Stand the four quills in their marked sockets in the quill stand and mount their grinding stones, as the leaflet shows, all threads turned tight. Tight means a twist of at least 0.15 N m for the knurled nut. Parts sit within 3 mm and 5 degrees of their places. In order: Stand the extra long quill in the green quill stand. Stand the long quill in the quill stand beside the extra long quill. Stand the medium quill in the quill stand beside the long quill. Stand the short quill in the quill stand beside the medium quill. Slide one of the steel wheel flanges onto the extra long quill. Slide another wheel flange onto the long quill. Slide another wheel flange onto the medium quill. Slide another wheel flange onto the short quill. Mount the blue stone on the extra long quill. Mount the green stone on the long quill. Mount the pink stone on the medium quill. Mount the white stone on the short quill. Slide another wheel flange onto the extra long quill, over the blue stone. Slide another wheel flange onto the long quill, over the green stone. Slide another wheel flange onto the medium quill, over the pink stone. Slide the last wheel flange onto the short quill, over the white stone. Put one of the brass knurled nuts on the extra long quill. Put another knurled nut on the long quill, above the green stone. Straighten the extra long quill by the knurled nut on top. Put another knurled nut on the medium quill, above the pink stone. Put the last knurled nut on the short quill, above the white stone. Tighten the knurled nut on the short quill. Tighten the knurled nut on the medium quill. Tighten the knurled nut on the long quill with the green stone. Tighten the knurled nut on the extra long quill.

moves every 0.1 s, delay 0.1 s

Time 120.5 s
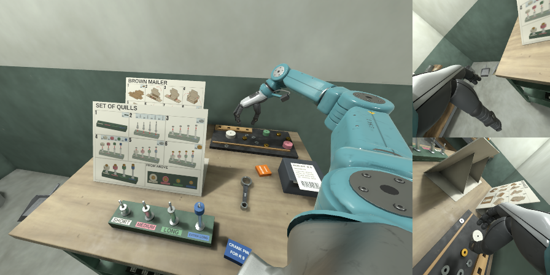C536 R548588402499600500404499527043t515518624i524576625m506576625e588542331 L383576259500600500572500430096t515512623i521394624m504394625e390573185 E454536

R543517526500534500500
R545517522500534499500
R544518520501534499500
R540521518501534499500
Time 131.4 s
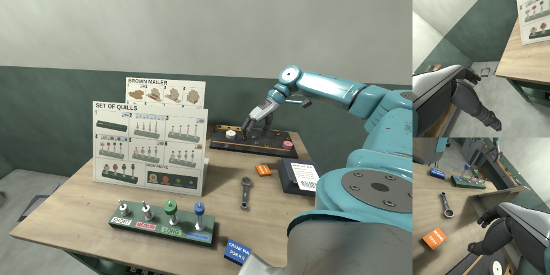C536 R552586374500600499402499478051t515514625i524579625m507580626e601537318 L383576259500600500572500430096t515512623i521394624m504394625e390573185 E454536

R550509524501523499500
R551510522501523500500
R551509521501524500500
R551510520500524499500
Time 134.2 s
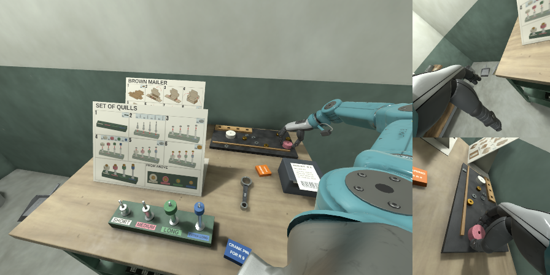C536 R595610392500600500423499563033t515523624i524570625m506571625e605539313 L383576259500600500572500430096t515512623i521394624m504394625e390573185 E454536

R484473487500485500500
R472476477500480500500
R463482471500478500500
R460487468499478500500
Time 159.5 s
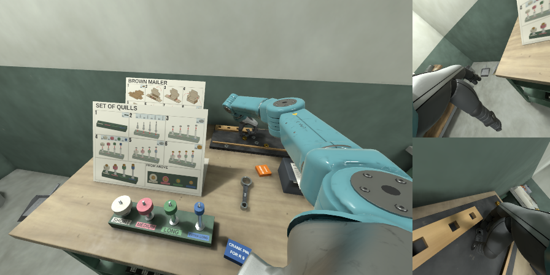C536 R553618414500600500599500517006t517531607i518560608m506543575e554551344 L383576259500600500572500430096t515512623i521394624m504394625e390573185 E454536

R499491498500495500500i501496498
R498483495500489500500t500504499i501495498m500500497
R495481488500480500500t500504498i501494498m500500497
R490484480500472500500t500505498m500500497
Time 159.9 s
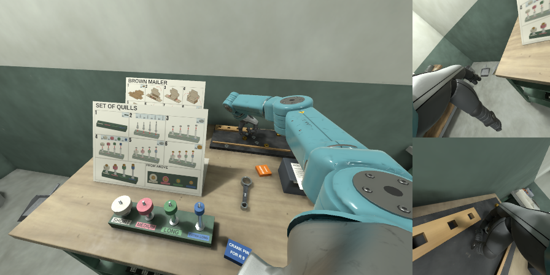C536 R552613412500600500596500528006t518531607i518560608m506543571e564547342 L383576259500600500572500430096t515512623i521394624m504394625e390573185 E454536

R488487476500467500500t500506497i501493497m500500497
R487488474500465500500
R486489473499465501500m500500497
R486490473499465501500
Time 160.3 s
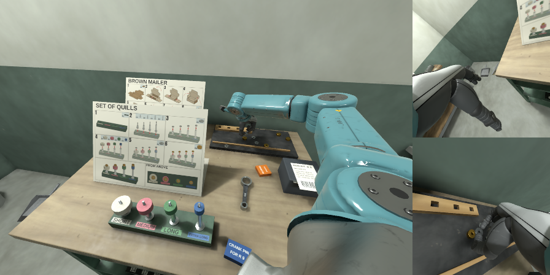C536 R548608404501600501576499565006t518531607i518560608m506544568e579544336 L383576259500600500572500430096t515512623i521394624m504394625e390573185 E454536

R486490473499465500500m500500497
R486490473499465500500
R486490473499466501500
R486491473500465501500m500501498e524500478
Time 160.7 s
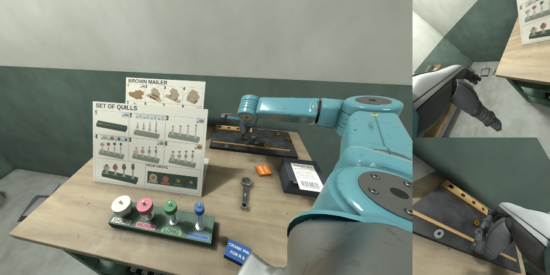C536 R541603391500600500529500596006t518531607i518560609m506544564e595542324 L383576259500600500572500430096t515512623i521394624m504394625e390573185 E454536

R486490474500465500500e522502478
R486490474499465500500e517502480
R486490474499465501500
R487491473499465501500
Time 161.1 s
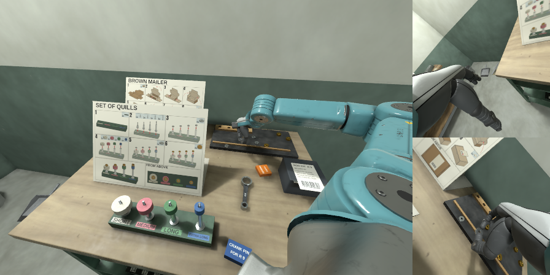C536 R535598379501600500478500597006t518531607i518560609m506545563e603543315 L383576259500600500572500430096t515512623i521394624m504394625e390572185 E454536

R487490474499466500500
R486490474499466500500
R486490474499465501500e504502493
R486490474499465501500
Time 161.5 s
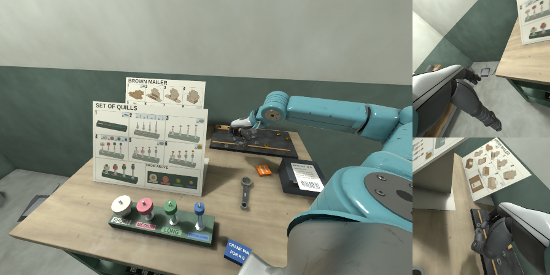C536 R530595369501600500438500578006t518531607i518560609m506545563e606542311 L383576259500600500572500430096t515512623i521394624m504394625e390573185 E454536

R486490474500465500500
R486490474499465500500
R486489474499465500500
R486490474499465500500
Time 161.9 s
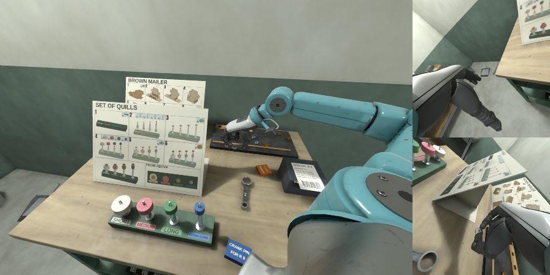C536 R524589356500600501405500531006t518531607i518560609m506545563e606542311 L383575259500600500572500430096t515512623i521394624m504394625e390572185 E454536

R486490473499465500500
R486490473499465500500
R486490474499465500500
R486490474498465500500
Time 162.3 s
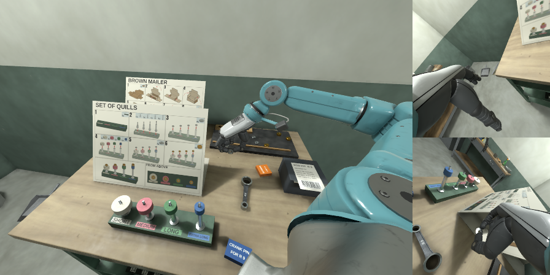C536 R518585345500600501402500481006t518531607i518560609m506545563e602542318 L383575259500600500572500430096t515512623i521394624m504394625e390572185 E454536

R486490474499465500500
R486490473499465500500
R486489473499465499500
R486490474500465499500
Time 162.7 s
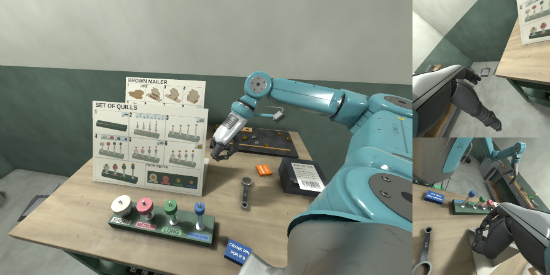C536 R513581335499600501420500439006t518531607i518560609m506545563e595541325 L383575259500600500572500430096t515512623i521394624m504394625e390572185 E454536

R486490474500466500500e469493524
R486490473499466500500e467489522
R486489472499471500500
R485490471500477499500
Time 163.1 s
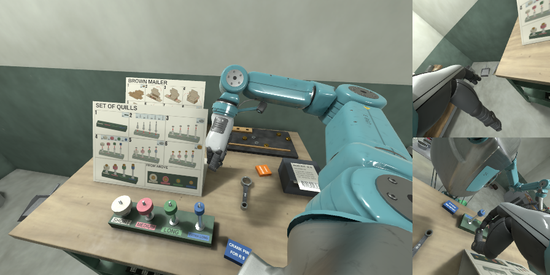C536 R506577322500600500466500406006t518531607i518560609m506545563e578538336 L383576259500600500572500430096t515512623i521394624m504394625e390573185 E454536

R482490465500486500500
R479491459
R480500461
R483512468
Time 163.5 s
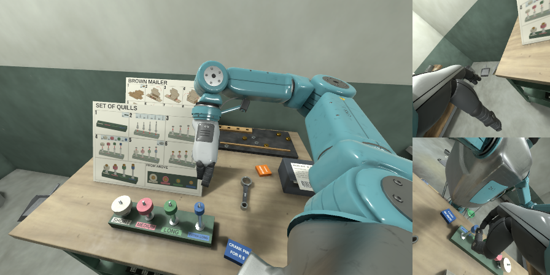C536 R498573307500600501483501402006t518531607i518560609m506545563e566535341 L383576259500600500572500430096t515512623i521394624m504394625e390572185 E454536

R490522481
R496525493
R500517499
R501507500
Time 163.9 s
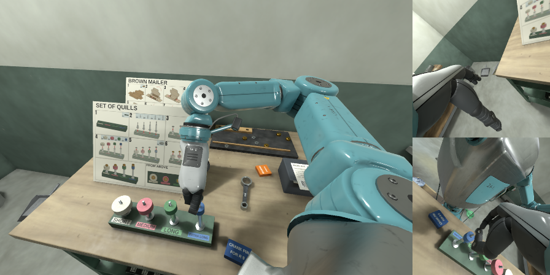C536 R495581300500600500482500402006t518531607i518560609m506545563e564538342 L383576259500600500572500430096t515512623i521394624m504394625e390573185 E454536

hold
hold
hold
R499501500
R499503500
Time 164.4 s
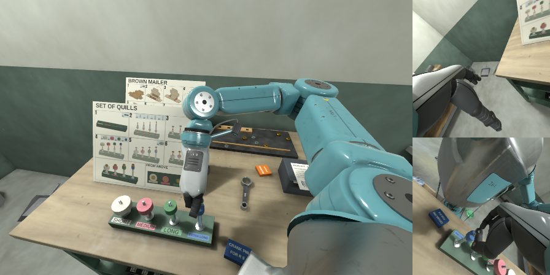C536 R495582300500600500482500402006t518531607i518560609m506545563e564538342 L383576259500600500572500430096t515512623i521394624m504394625e390573185 E454536

R500505500
R500505500
R500505500e501499500
R500506500e501499500
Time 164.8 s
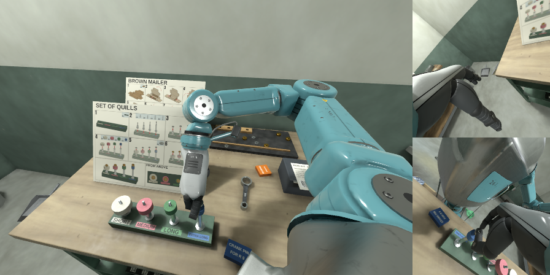C536 R495584300500600500482500402006t518531607i518560609m506545563e564538342 L383576259500600500572500430096t515512623i521394624m504394625e390573185 E454536

R500506500
R500506500
R500506500
hold
